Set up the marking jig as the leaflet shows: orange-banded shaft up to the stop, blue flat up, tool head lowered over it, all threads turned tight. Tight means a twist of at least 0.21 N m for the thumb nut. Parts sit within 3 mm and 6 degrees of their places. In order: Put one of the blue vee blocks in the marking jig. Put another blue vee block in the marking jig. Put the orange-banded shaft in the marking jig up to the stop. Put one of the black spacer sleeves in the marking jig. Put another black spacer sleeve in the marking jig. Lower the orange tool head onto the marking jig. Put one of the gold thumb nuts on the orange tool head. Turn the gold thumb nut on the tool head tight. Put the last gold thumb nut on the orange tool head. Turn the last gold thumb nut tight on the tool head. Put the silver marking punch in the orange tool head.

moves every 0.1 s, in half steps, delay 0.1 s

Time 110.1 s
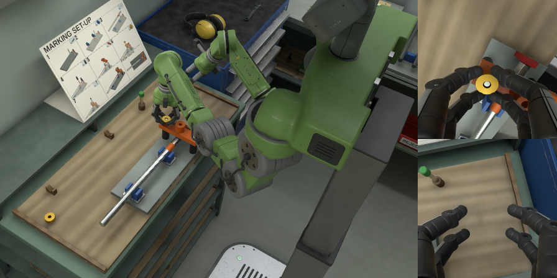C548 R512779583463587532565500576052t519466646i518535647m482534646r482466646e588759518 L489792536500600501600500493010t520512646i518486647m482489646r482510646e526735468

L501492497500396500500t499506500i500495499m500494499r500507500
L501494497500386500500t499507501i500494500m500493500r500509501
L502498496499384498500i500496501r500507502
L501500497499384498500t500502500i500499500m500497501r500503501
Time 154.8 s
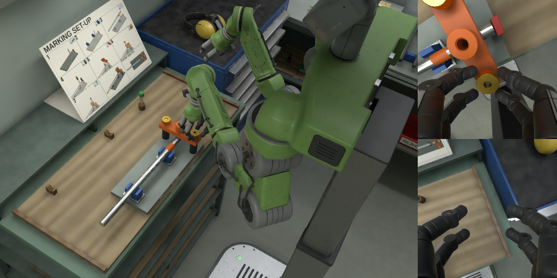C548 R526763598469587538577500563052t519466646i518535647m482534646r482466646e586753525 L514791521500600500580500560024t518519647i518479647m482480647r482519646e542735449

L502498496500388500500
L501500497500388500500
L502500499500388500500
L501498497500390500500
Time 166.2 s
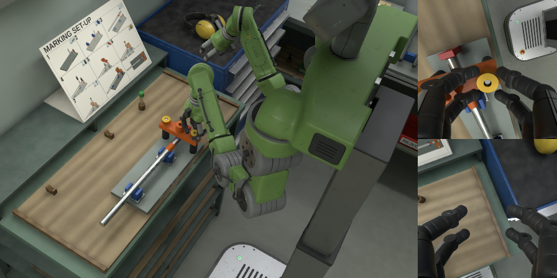C548 R527763598469587538577500563052t519466646i518535647m482534646r482466646e586751525 L514790521500600500573500432021t518519646i518482647m482481646r482518647e540751452

L501502497500414500500
L501500497500460500500
hold
Li500498500
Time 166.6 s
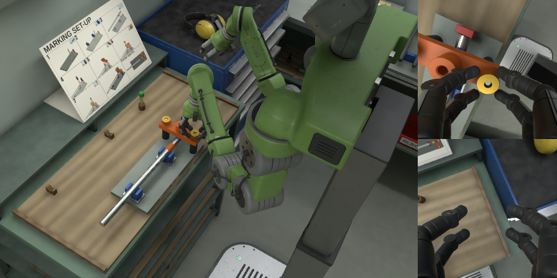C548 R526763598469587538577500563052t519466646i518535647m482534646r482466646e586751525 L514791521500600500599500486020t518519646i518483647m482481646r482518647e540754453

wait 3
Li500498501
Li500497501
hold
L498500497
hold
Lt500498500i500501500m500502500r500497500
R500498496 L501502497t500495500i500504500m500505500r500495500
L501504497500502500500i500504500r500495500
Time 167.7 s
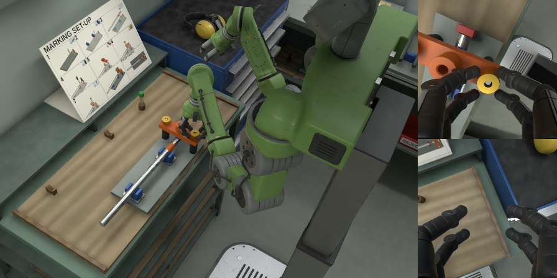C548 R527763598469587538577500563052t519466646i518535647m482534646r482466646e586751525 L514791521500600500599500485019t518518646i518483646m482482646r482518647e540754453

L501504497500504500500t500495500i500504500m500505500r500495500
L501502497500512500500t500501500i500505500m500505500r500495500
L501500497500548500500i500505500m500505500r500494500
L501500497500584500500i500499500m500505500r500494500
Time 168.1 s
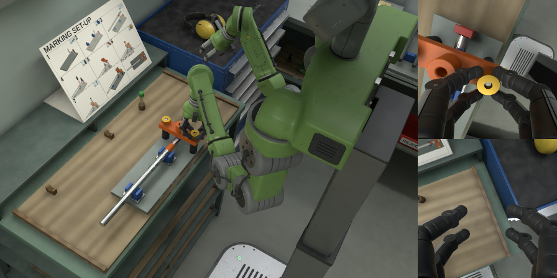C548 R526763598469587538577500563052t519466646i518535647m482534646r482466646e586751525 L514792521500600500598500481011t518514647i518487647m482487647r482513647e540755453

L501500497500600500500m500505500r500499499
L501500497500600500500m500506500
L501500497502576499500t500499499i500503499m500501499r500495498
Re498502501 L503498498502548499500t500493498i500512496m500506497r500488496e501488495
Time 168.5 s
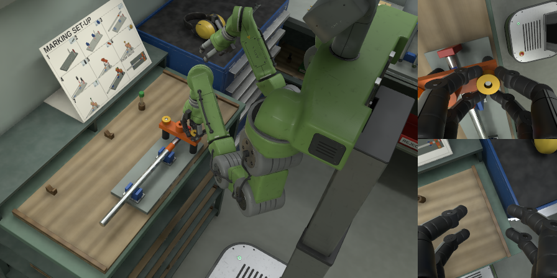C548 R526763598469587538577500563052t519466646i518535647m482534646r482466646e586751525 L514792521500600500563500422015t518517647i518485647m482493647r482512647e540752452

L503498498500536500500t500488496i500520492m500513493r500481492
L502500496500534500500t500485494i500525489m500519490r500479490
L502498496500534500500t500489495i500520490m500516491r500484492
L501498497500500500500t500488494i500522489m500517490r500483491
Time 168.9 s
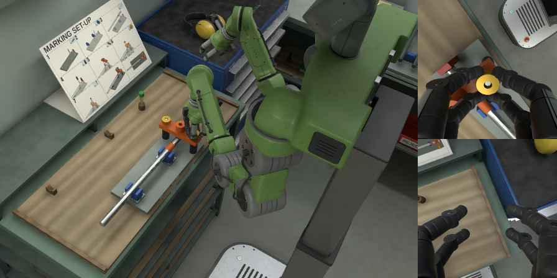C548 R526763598469587538577500563052t519466646i518535647m482534646r482466646e586752525 L514792521500600500534500406010t519513646i518488647m482494646r482506646e540750451

Lt499489495i500521490m500517491
hold
Lm500514493r500484492
hold
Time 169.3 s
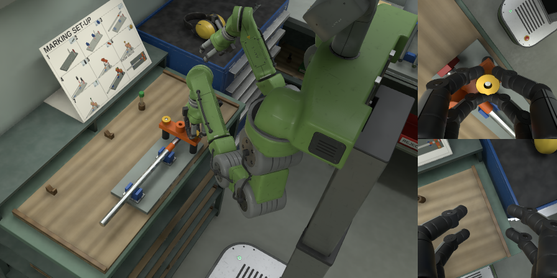C548 R526763598469587538577500563052t519466646i518535647m482534646r482466646e586752525 L514792521500600500534500406009t519513646i518488646m482497644r482505645e540750451

Li500520491m500512494r500486493
L502498496500512500500t499492497i500515494m500508497r500490496
L502498496500530500500
L502498496501552502500i500516493m500508496
L502498496501574502500t499490496i500519491m500511494r500488494
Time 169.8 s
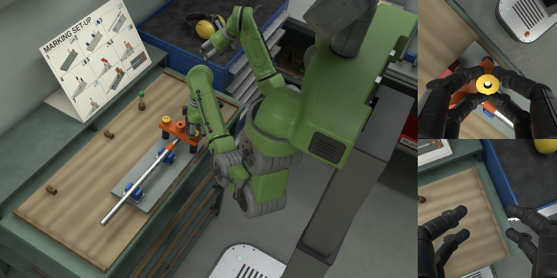C548 R526763598469587538577500563052t519466646i518535647m482534646r482466646e586752525 L514792521500600500519500402010t519513646i518487647m482497645r482505646e540750451

L502498496500588500500t499489495i500521490m500513493r500486492
L502498496500592500500t499488495i500523489m500515492r500484491
L501498495500570500500i500522489
L501498495500532500500m500514492
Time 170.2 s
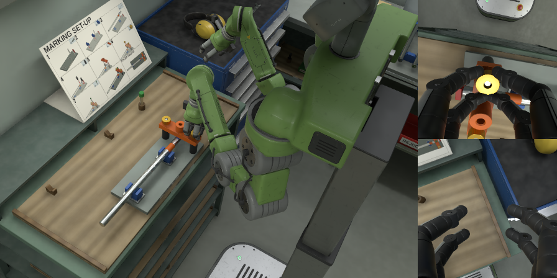C548 R526763598469587538577500563052t519466646i518535647m482534646r482466646e586752525 L514792521500600500463500407009t519513646i518488647m482497645r482504645e541748451

L501498495500508500500
hold
L501498497
hold
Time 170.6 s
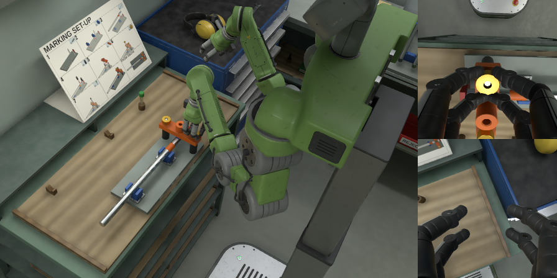C548 R526763598469587538577500563052t519466646i518535647m482534646r482466646e586752525 L514792521500600500450500413009t519512646i518488646m482497644r482504645e541747451

hold
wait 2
L501498495t500493497i500513495m500508496r500492496
L500496493500498500500t500499500i500501500m500500499r500500499
L500494493t500501500i500499500m500498500r500502500
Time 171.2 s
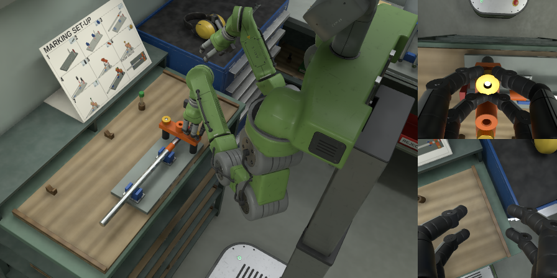C548 R526763598469587538577500563052t519466646i518535647m482534646r482466646e586752525 L514792521500600500450500413009t519513646i518487647m482497645r482505645e541747451

L501494495500490500500t500502500i500499500m500497500r500504500
L501492495501458502500t500502499i500499499m500497499r500504500
L501490495501422502500t500503500i500499499m500497499r500505500
L502492496500406500500t499505500i500497499m500490500r500512501
